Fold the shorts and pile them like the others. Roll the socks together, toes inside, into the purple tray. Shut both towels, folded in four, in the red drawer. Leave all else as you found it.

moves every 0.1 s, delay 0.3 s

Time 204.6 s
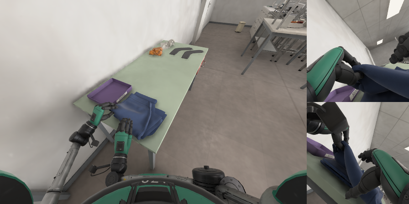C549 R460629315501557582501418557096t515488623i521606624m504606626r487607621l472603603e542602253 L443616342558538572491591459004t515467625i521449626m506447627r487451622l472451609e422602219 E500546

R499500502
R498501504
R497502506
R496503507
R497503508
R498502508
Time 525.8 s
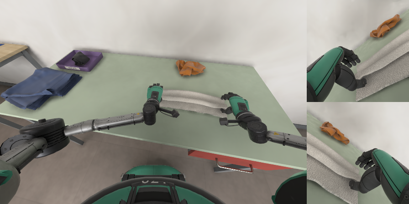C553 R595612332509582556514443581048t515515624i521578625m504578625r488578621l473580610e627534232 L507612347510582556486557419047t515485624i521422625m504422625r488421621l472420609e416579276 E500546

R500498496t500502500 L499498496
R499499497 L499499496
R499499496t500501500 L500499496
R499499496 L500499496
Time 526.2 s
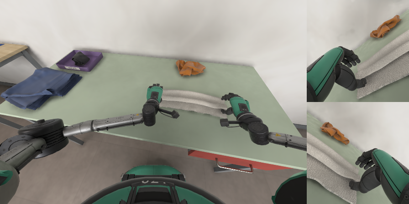C553 R595612330509582557514443581048t515515624i521578625m504578625r488578621l473580610e627532232 L507611346510582556486557419047t515484624i521422626m504422625r488421621l472420609e416579276 E500546

hold
L499500499
hold
hold
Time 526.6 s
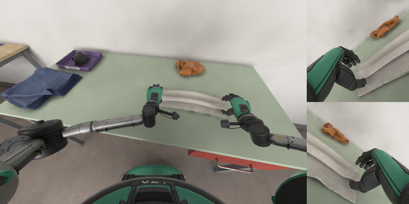C553 R595611329509582557514443581047t515516624i521578625m504578625r488578621l473580610e627531231 L507610344510582556486557419047t515484624i521422626m504422625r488421621l472420609e415580275 E500546

R500497500497501500500 L500497500497500500500
R500495499493501501500 L500494500493500501500
R500492500489500502500 L500492500489500502500
R500491501486500502500 L500492500486500503500e503489511
R500492502484500502500 L500493501484500503500e505488513
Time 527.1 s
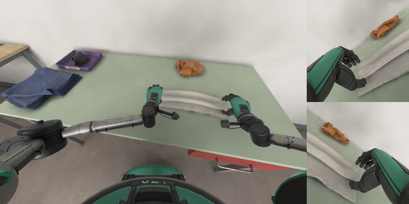C553 R595611329510583555515444582047t515516624i521578625m504578625r488578621l473580610e627530231 L507610344510583555486556418047t515484624i521422626m504422625r488421621l472420609e415579275 E500546

R500495503483500503500 L501494503483500503500e508489513
R499496504483499503500 L503496504483500503500e511491513
R499496505483500503500 L504496505483500503500e513490513
R498498507483500503500 L504497506483500503500
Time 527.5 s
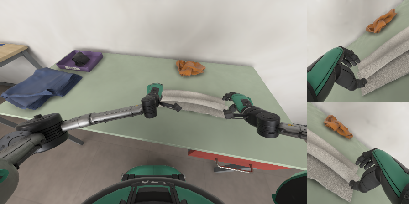C553 R595609329507592539516461590047t515516624i521578625m504578625r488578621l473580610e627524231 L507608344507592539484539409047t515484624i521422626m504422625r488421621l472420609e416576279 E500546

R497498508483500503500 L505497507483500503500
R496499508484500503500 L506498507484500503500
R497498507486499502500 L506499507487500502500
R498499506490499502500 L505499506490500502500
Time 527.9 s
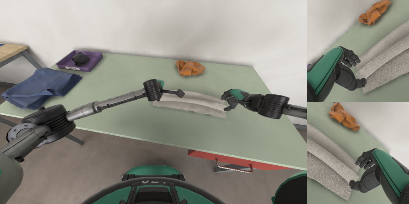C553 R594608330503599515518484597047t515516624i521578625m504578625r488578621l473580610e627526233 L508607345502599515483515403047t515484624i521422626m504422625r488421621l472420609e422572285 E500546

R498499504493499501500 L503499504493500501500
R498500502496500500500 L501499502496500500500
hold
hold
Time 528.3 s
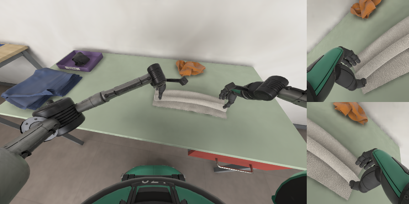C553 R593607332499600495517505598047t515516624i521578625m504578625r488578621l473580610e626539235 L510607347499600495482495402047t515484624i521422626m504422625r488421621l472420609e429569289 E500546

R500500499500500500500
hold
R500499500
R497499502498500500500 L503499500498500501500
